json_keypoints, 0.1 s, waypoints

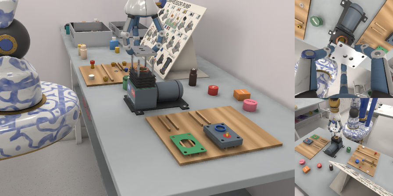R 408 3 186, 1 -1 -100, 2 -100 1, 60, tips 0 -35 146, 34 19 146, -35 20 146. Base. Camera 167 -825 406, 28 87 -40, 96 -29 3
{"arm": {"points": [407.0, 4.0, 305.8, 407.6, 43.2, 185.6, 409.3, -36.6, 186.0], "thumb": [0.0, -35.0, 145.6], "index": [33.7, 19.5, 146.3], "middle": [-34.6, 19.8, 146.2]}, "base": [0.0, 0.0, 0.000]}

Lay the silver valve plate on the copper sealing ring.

{"arm": {"points": [409.4, 15.9, 300.8, 409.4, 48.5, 180.8, 411.2, -16.7, 180.8], "thumb": [0.0, -28.0, 143.6], "index": [14.0, 13.1, 140.3], "middle": [-15.4, 13.0, 141.5]}, "base": [-0.1, -0.1, -0.001]}
